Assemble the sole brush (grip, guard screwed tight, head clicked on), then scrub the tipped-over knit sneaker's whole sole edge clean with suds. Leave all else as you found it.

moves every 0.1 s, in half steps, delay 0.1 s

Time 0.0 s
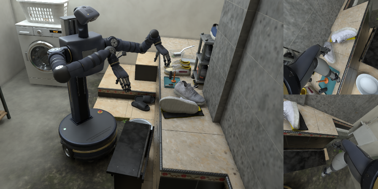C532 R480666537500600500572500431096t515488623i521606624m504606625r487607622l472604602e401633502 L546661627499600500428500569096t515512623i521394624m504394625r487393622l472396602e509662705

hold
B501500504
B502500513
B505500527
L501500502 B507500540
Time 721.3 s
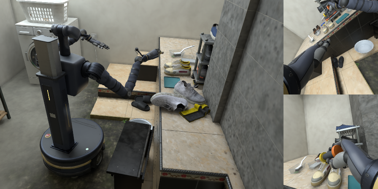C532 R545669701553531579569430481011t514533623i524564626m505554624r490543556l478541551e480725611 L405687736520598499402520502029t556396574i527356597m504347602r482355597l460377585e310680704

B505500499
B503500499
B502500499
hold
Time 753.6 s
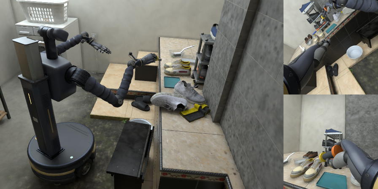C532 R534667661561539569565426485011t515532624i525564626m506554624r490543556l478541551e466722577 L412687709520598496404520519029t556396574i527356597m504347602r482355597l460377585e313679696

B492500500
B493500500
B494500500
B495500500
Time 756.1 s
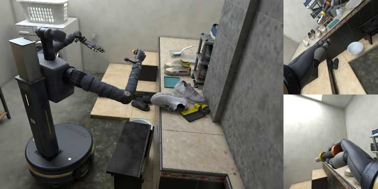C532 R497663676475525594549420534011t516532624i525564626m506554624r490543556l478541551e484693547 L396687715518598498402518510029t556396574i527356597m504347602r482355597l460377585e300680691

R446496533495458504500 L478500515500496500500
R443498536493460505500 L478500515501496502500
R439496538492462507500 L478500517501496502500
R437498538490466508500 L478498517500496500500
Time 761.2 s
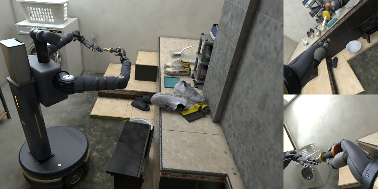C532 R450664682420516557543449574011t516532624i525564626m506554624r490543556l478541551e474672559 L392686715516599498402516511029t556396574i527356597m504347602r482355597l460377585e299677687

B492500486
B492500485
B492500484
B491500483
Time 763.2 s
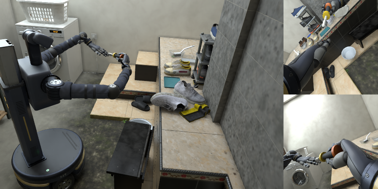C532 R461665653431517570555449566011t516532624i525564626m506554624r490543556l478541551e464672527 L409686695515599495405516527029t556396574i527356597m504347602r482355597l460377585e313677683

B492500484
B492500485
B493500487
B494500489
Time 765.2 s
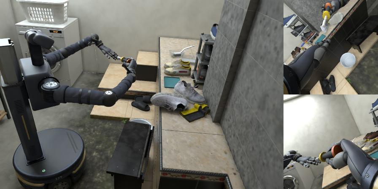C532 R479664632443516581565449556011t516532624i525564626m506554624r490543556l478541551e461672507 L435686682514599493411516542029t556396574i527356597m504347602r482355597l460377585e338677685

B510500485
B510500485
B509500486
B508500488
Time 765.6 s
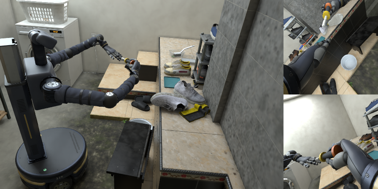C532 R486664627447517583567449553011t516532624i525564626m506554624r490543556l478541551e463672504 L445686679514599492413516546029t556396574i527356597m504347602r482355597l460377585e348677687

B507500490
B506500491
B504500493
B503500495
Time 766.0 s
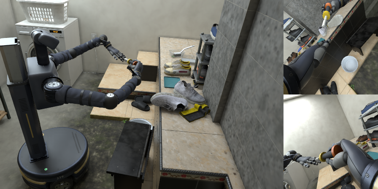C532 R492665624449517585569449551011t516532624i525564626m506554624r490543556l478541551e464672501 L452686677513599492414516549029t556396574i527356597m504347602r482355597l460377585e355677688

hold
B501500498
B501500498
B503500496
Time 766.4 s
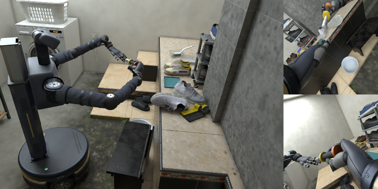C532 R493664623450517585570449550011t516532624i525564626m506554624r490543556l478541551e465672500 L454686677513599492415516550029t556396574i527356597m504347602r482355597l460377585e358677689

B504500494
B505500491
B507500489
B508500488
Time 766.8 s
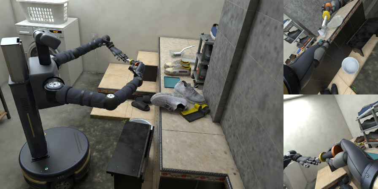C532 R496665621452517586571449549011t516532624i525564626m506554624r490543556l478541551e465672499 L457686675513599492416516552029t556396574i527356597m504347602r482355597l460377585e361677689

B509500487
B510500485
B510500484
B510500484
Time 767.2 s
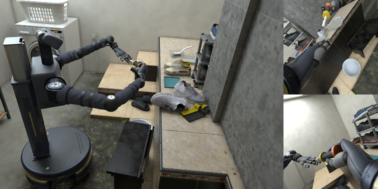C532 R502664616455517588572449546011t516532624i525564626m506554624r490543556l478541551e466672495 L466686672513599491418516555029t556396574i527356597m504347602r482355597l460377585e371677690

B510500485
B510500485
B509500486
B509500487
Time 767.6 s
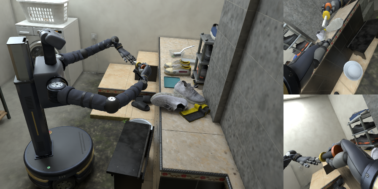C532 R509664610460517590575449543011t516532624i525564626m506554624r490543556l478541551e467672491 L475686668512599490421516559029t556396574i527356597m504347602r482355597l460377585e381677690

B508500488
B506500490
B505500492
B504500494
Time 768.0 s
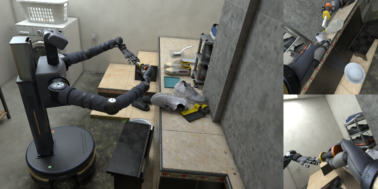C532 R514665606463516591576449540011t516532624i525564626m506554624r490543556l478541551e468672488 L483687665512599490423516562029t556396574i527356597m504347602r482355597l460377585e389677690

hold
B501500499
B501500498
B503500496
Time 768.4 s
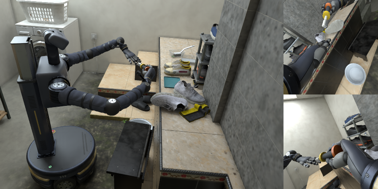C532 R515665604464517592577449539011t516532624i525564626m506554624r490543556l478541551e468672487 L485686663512599490424516563029t556396574i527356597m504347602r482355597l460377585e392677690

B504500494
B505500492
B507500490
B508500488
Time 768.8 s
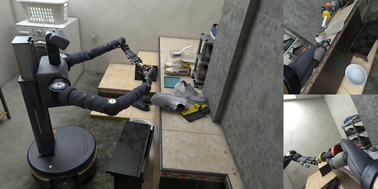C532 R518665602466517592577449538011t516532624i525564626m506554624r490543556l478541551e469672486 L488686662512599490425516564029t556396574i527356597m504347602r482355597l460377585e395677690

B509500486
B509500485
B510500484
B510500484
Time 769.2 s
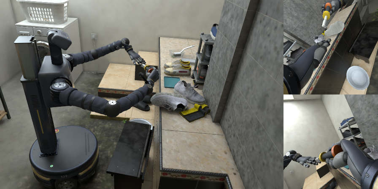C532 R523665596469517594579449535011t516532624i525564626m506554624r490543556l478541551e469672482 L496686657511599489427516567029t556396574i527356597m504347602r482355597l460377585e404677689

B510500484
B510500485
B510500486
B509500487
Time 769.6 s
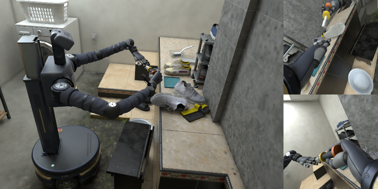C532 R529664590474517595580449531011t516532624i525564626m506554624r490543556l478541551e470672478 L505686652511599489431516570029t556396574i527356597m504347602r482355597l460377585e415677688

B508500488
B506500490
B505500492
B504500494
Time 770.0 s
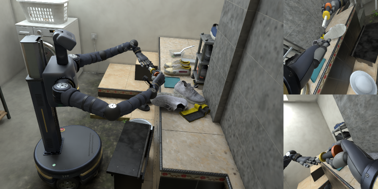C532 R533665584477516596581449528011t516532624i525564626m506554624r490543556l478541551e470672475 L511686647510599488433516573029t556396574i527356597m504347602r482355597l460377585e423677687

hold
hold
B501500499
B503500496
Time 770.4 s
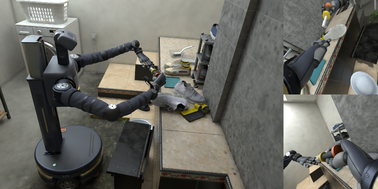C532 R535665582478516596582449527011t516532624i525564626m506554624r490543556l478541551e470672474 L513686646510599488434516574029t556396574i527356597m504347602r482355597l460377585e425677686

B504500494
B505500491
B507500489
B508500487
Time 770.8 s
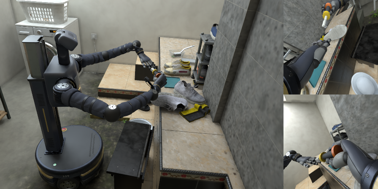C532 R536665580480517597582449526011t516532624i525564626m506554624r490543556l478541551e470672473 L516686644510599488435516575029t556396574i527356597m504347602r482355597l460377585e429677686

B509500486
B510500485
B510500485
B510500485
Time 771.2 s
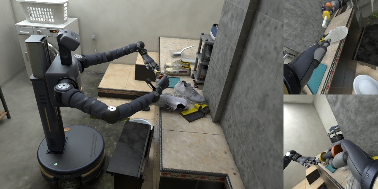C532 R541664574484517597583449522011t516532624i525564626m506554624r490543556l478541551e471672469 L523686638510599488438516577029t556396574i527356597m504347602r482355597l460377585e438677683

B510500484
B510500484
B509500486
B509500487
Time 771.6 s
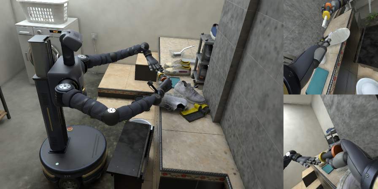C532 R546664566489517598584449518011t516532624i525564626m506554624r490543556l478541551e470672465 L531686631509599487442516580029t556396574i527356597m504347602r482355597l460377585e448677681

B508500489
B506500490
B505500492
B504500495
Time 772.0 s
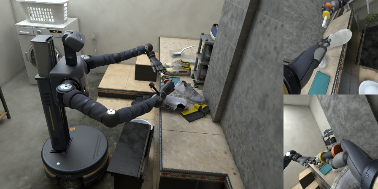C532 R549665560492516598585449515011t516532624i525564626m506554624r490543556l478541551e470672462 L537687626508599487445516582029t556396574i527356597m504347602r482355597l460377585e455677678

B502500498
hold
B501500498
B503500496
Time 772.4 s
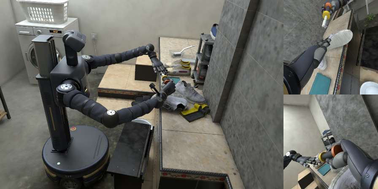C532 R550665558493517598585449514011t516532624i525564626m506554624r490543556l478541551e470672461 L539686624508599487446516583029t556396574i527356597m504347602r482355597l460377585e458677677

B505500493
B506500490
B507500488
B508500487
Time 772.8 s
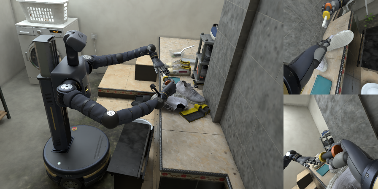C532 R552665555495517598585449513011t516532624i525564626m506554624r490543556l478541551e470672459 L542686621508599487447516584029t556396574i527356597m504347602r482355597l460377585e462677676

B509500486
B510500485
B511500484
B510500484
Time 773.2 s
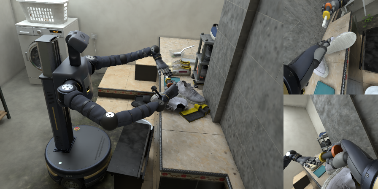C532 R555664548499517599585449509011t516532624i525564626m506554624r490543556l478541551e470672456 L548686614508599486451516586029t556396574i527356597m504347602r482355597l460377585e470677673

B510500485
B509500486
B508500487
B507500489
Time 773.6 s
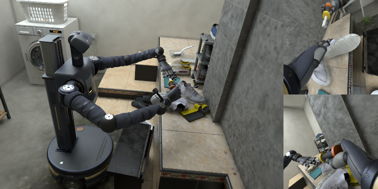C532 R559664540504516599586449505011t516532624i525564626m506554624r490543556l478541551e469672452 L554686607507599486455516588029t556396574i527356597m504347602r482355597l460377585e480677668

B506500491
B505500493
B503500496
hold
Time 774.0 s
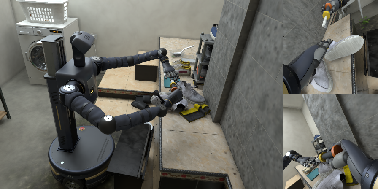C532 R561665535507517598586449503011t516532624i525564626m506554624r490543556l478541551e468672449 L558686602506599486458516589029t556396574i527356597m504347602r482355597l460377585e485677665

hold
hold
hold
L508510498
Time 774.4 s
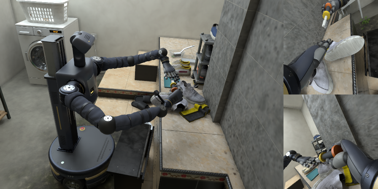C532 R561664535507517598586449503011t516532624i525564626m506554624r490543556l478541551e468672449 L559686601506599486458516589029t556396574i527356597m504347602r482355597l460377585e486677665

L516522496
L530540495
L540552493
L544560491
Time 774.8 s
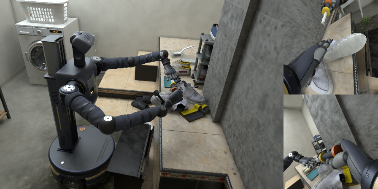C532 R561664535507517598586449503011t516532624i525564626m506554624r490543556l478541551e468672449 L562691601506599486458516589029t556396574i527356597m504347602r482355597l460377585e487679663

L542560491
L532556491
R498498498 L520552495502500498500
L510546498
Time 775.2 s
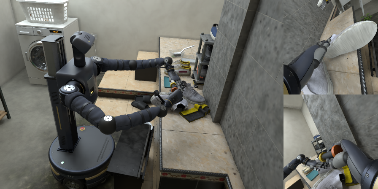C532 R561665535507517598586449503011t516532624i525564626m506554624r490543556l478541551e469672449 L571704599506599486458516589029t556396574i527356597m504347602r482355597l460377585e491683657

L502538500
L500528500
R500500500 L498522500i500500499
L498520500i500501502
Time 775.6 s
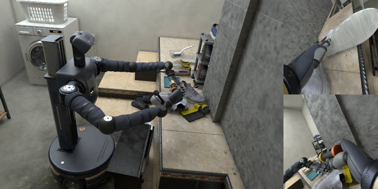C532 R561664535507517598586449503011t516532624i525564626m506554624r490543556l478541551e468672449 L573712598507599486458516589031t556396574i527354594m504347601r482355597l460377585e490687656

L500518500i500503504m500501502
hold
Li500507508
Li500508509m501503504
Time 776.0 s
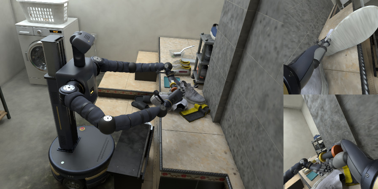C532 R561664534507516598586449503011t516532624i525564626m506554624r490543556l478541551e468672449 L573713598508598484458518589033t556396574i527352590m504345599r482354596l460377585e490688656

Li501508509
L498512502506502504500i501508510r500501501
Li501509510m501503504
Li501509511
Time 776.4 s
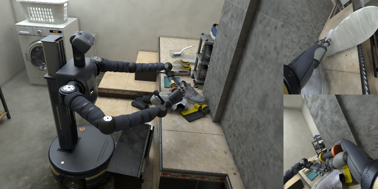C532 R561664534507516598586449503011t516532624i525564626m506554624r490543556l478541551e468672449 L573713598508598484458518589032t556396574i527353592m504345601r482354597l460377585e490688656

R502502502 Li501508509m501504504
R508512506500500504500 Li501508509m501506506
R514524512502500508500 L498514504i501510511m501505504
R521542519504502514500 Lm501502502
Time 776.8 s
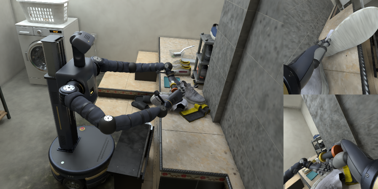C532 R562666535506516598587450503011t516532624i525564626m506554624r490543556l478541551e469672450 L573713598508598483458519589031t556396574i527354593m504347602r482355597l460377585e490688656

R527558523503504520500 Li501510511m501502502
R531566527505502522500 Li501511511m501503503
R533568529505502522500 Li501511512m501503503
R533568529503504522500 Li501512512
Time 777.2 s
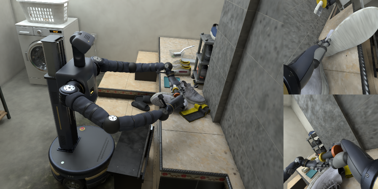C532 R567679540505514599593464500011t516532624i525564626m506554624r490543556l478541551e473676455 L573713598508598483458519589030t556396574i527354594m504347602r482355597l460377585e490688656

R529564527503504520500 Lm501503503
R521556519504502516500 Li501512513
R512546514502502508500 Lm500503504
R506536510 L496516502i501512513
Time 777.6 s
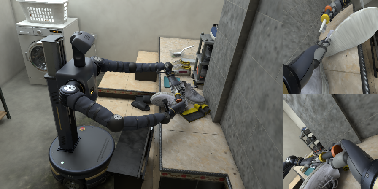C532 R573691545506512599597476497011t516533624i525564626m506554624r490543556l478541551e477681463 L573713598508598483458519589030t556396574i527355594m505347602r482355597l460377585e490688656

R500530508500502498500 Li501513514m500503503
R498524506500502496500 Li501513513m501502502
R498526506500500496500 Li501512512
R500520504
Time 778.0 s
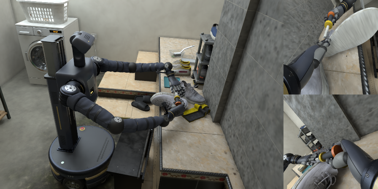C532 R572698547507512599597475496011t516533624i525564626m506554624r490543556l478541551e477686465 L573713598508598483458519589029t556396574i526355596m504348603r482355597l460377585e490688656

R500512504 Li502513512m501501501
R494504502500500504500
R486500500500500508500 Li502514513m501500501
R480494497498498510500t508532485i494470485m500497498
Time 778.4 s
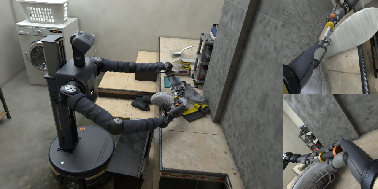C532 R571700547507511599597476496011t516533624i525564626m506554624r490543556l478541551e477688466 L573713598508598483458519589029t556396574i527356595m504348603r482355597l460377585e490688656

R476492495498498508500 Li502514514
R472492495498500504500 Li502515514m500499498
R472494495m499499499 Lm499499499
R472494497500502496500
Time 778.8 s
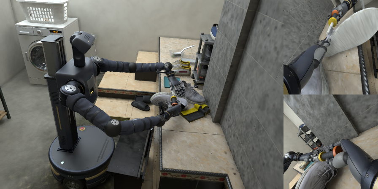C532 R566698546506512599598480496011t517532624i525564626m507554624r490543556l478541551e474686460 L573713598508598483458519589030t556396574i527356596m505347603r482355597l460377585e490688656

R472496497500504494500 Li502515514
R472498499500504492500 Lm500498497
R472498499502502490500
R472498497502502490500
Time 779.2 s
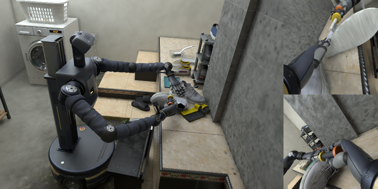C532 R560697546510511599597475493011t517532624i525564626m506554623r490543556l478541551e468691455 L573712598508598483458519589030t556396574i527356596m504346602r482355597l460377585e490688656

R472498497500504490500 Lm500500499
R472500499500504488500
R472500499502504486500 Li502516515
R470502499502504484500
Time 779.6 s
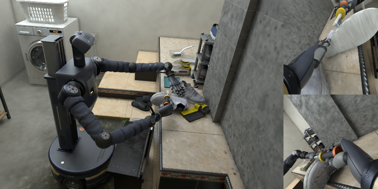C532 R553696545514508599594467489011t517532624i525564626m506554623r490543556l478541551e462700453 L573712598508598482458519589029t556396574i527356596m504347603r482355597l460377585e490688656

R470504499503506482500t506532485m500498499 Lm500499497
R476504499502506484500
R482504499502504486500 Lm501498496
Lm501498496
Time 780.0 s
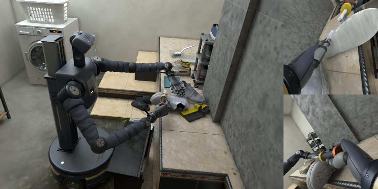C532 R548696544520504598588456484011t516533624i525564626m506553623r490543556l478541551e455712454 L573712598508598482458520589029t556396574i527357597m504348604r482355597l460377585e490688656

R498502502 Lm501498496
Li502515513m500497495
Lm500497493
Lm500496492
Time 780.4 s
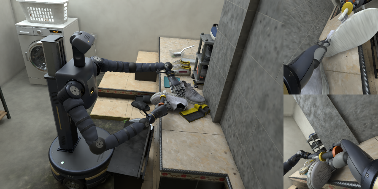C532 R547696544520503598587454483011t516533624i525564626m506554623r490543556l478541551e453715455 L573712598508598482458520589029t556396574i527357597m504347603r482355597l460377585e490688656

Lm500498496
Lm500502503
Lm500503505
R502502500
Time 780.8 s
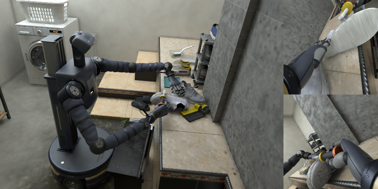C532 R547696544520503598587454483011t516533624i525564626m506554623r490543556l478541551e453715455 L573712598508598482458519589030t556396574i527357597m504345599r482355597l460377585e490688656

R502504502
hold
Li502515514
R502502500
hold
R498504500498500498500
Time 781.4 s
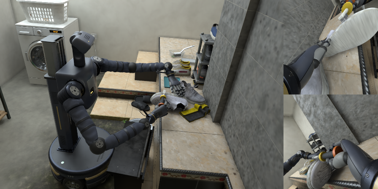C532 R547697544520503598587454483011t516533624i525564626m506553623r490543556l478541551e453715455 L573712598508598482458519589029t556396574i527356596m504347602r482355597l460377585e490688656

R490506502500502494500
R480508501502504488500
R474510499502506486500
R472512499500506484500
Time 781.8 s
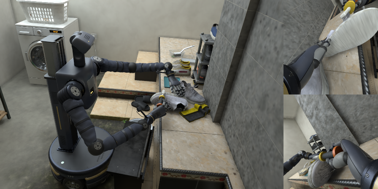C532 R544697544523500597584449480011t516533624i525564626m506553623r490543556l478541551e450719457 L573712598508598483458519589029t556396574i527356596m504347602r482355597l460377585e490688656

R472514499501506482500 Li502516515
R472514499503506478500
R472516499505508476500
R474518499503508476500
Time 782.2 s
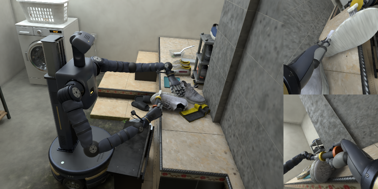C532 R538700544528493596574438474011t516533624i525564626m506553623r490543556l478541551e443728462 L573712598508598483458519589029t556396574i527356596m504347602r482355597l460377585e490688656

R474518499503506480500
R476520499503506480500t505531486m501499500
R476522499503506478500
R478522501503506474500 Li503517515
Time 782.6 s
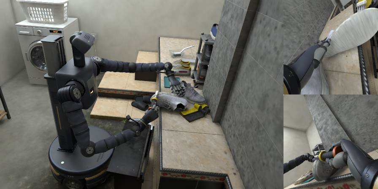C532 R532703543531485594561427468011t517533624i525564626m506554624r490543556l478541551e436735468 L573712598508598483458519589029t556396574i527356596m504347602r482355597l460377585e490688656

R482526501503508470500
R484530502505508468500
R486530500505508466500 Li502517515
R488532500503508466500
